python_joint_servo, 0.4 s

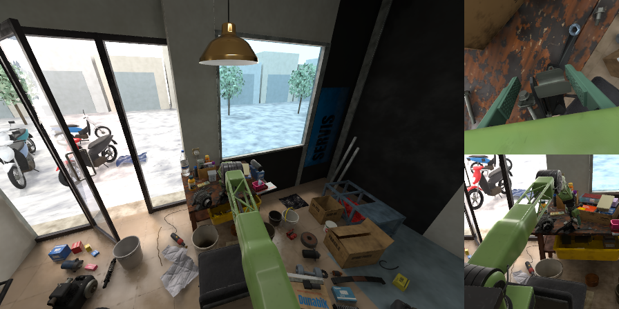R joints 10 78 50 -17 40 51, 1163 -245 58, 18 -22 -96, -76 -65 1, 86. Torso joints 815. Base. Camera 26 161 1019, 84 -34 -43, -37 -93 0
arm.servo_j([0.178, 1.369, 0.870, -0.298, 0.697, 0.891])
arm.gripper.move(0.086)
torso.move(0.815)
base.move(0.000, 0.000, 0.000)

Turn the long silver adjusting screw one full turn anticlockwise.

arm.servo_j([0.179, 1.361, 0.886, -0.297, 0.681, 0.895])
